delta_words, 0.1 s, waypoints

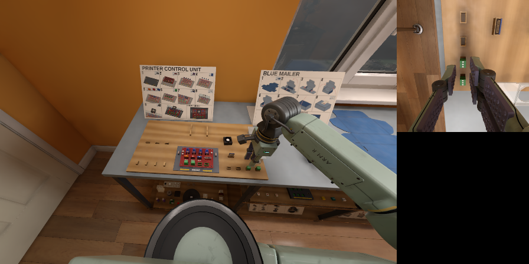R 213 473 275, -1 100 0, 6 0 100, 21. Base. Head 4 48. Camera 568, 0 74 67, 100 0 0

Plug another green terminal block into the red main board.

R right 9 down 5 tipright 1 B500500500 E502500
